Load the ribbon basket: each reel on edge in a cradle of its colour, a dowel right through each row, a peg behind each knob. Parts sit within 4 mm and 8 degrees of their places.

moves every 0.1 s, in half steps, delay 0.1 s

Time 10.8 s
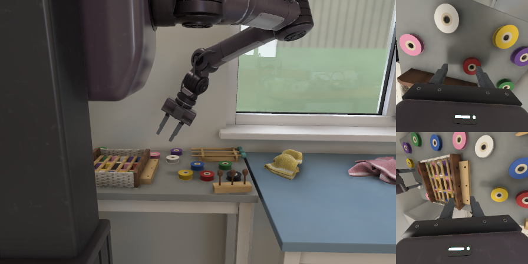C515 R472565479450587501587550498038e557473431 L385588491500600500486500599069e344473447

L506512531500524500500
L502516515502516501500
hold
L499502498
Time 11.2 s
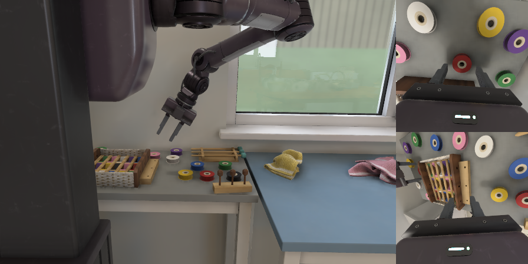C515 R472565479450587501587550498038e557473431 L386591498500600500503500600069e351474451

hold
hold
L499516498
L499534498
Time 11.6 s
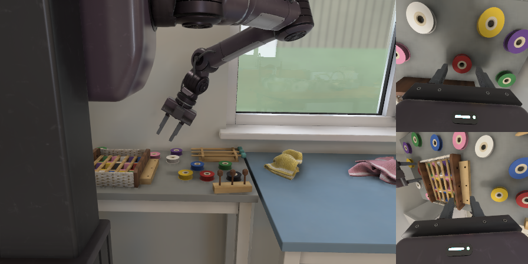C515 R472565479450587501587550498038e557473431 L386592498500600500503500600069e351474451

L499534498
L499524498501500498500
L501512498
L501504498500500500500
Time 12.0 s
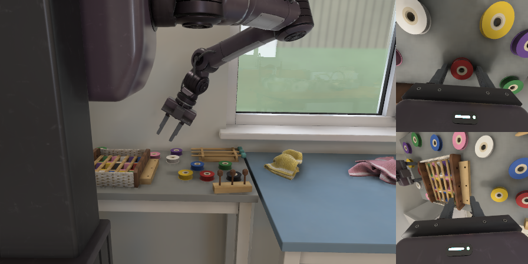C515 R472565479450587501587550498038e557473431 L386599498500600500503500600069e352479452

L501498498
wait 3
L499498498500500500460
L499498498500500500460
L501498498500500500460
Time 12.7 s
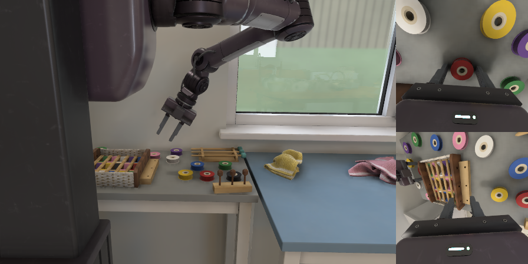C515 R472565479450587501587550498038e557473431 L386599497500600500503500600069e353479452

hold
L501498498500500500460
L499500498500500500490
R487498503499500502500 L501486498501500496490
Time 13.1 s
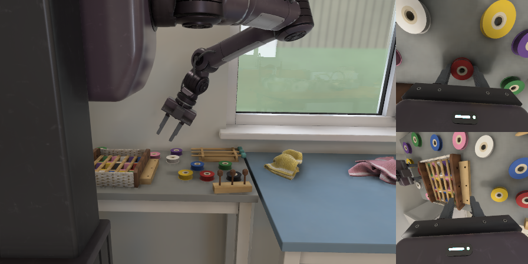C515 R472565479450587501587550498038e557473431 L386599498500600499503501600051e353479452

R462500508501500504500 L503464497500500492490
R440500514500500508500 L505446497499500483500
R426500519499500510500 L505440497499500473500
R420502519501500511500 L511440497500500465500e452476470
